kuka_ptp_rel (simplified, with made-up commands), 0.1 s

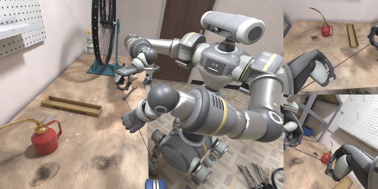R joints 97 62 -80 131 -149 74 -94, 609 -188 1087, 42 10 -90, 90 -16 40, 0, tips 16 31 91, 16 43 91, 6 37 54, -8 35 49, -18 35 44. L joints 95 16 -70 67 94 -79 39, 645 -54 1046, -58 -32 -75, -79 42 44, 0, tips 15 -33 90, 16 -43 91, 6 -37 57, -8 -34 51, -18 -34 47. Torso joints 223. Camera 938 215 1413, -64 -55 -54, -71 69 13

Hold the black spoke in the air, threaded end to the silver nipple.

R: PTP_REL {A1 0.04, A2 0.10, A3 0.06, A4 0.25, A5 0.08, A6 0.15, A7 0.04}
